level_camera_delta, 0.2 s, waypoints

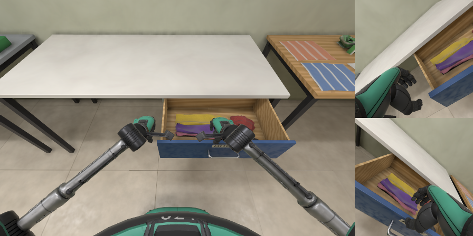R 157 540 327, 0 100 10, 0 -10 100, 46, tips 15 16 124, 21 78 125, 4 78 125, -12 78 122, -28 80 109. L -110 540 334, 0 99 11, 0 11 -99, 44, tips 15 -18 124, 21 -76 125, 4 -77 125, -12 -77 122, -28 -79 110. Base. Head 0 49. Camera 1359, 0 79 61, 100 0 0

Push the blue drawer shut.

R504500494500500500501t500499499i500500500m501501500l500500500 L500501501499500500501t500500500i500499500m500500500r500500500l500500500 B500500500 E502499
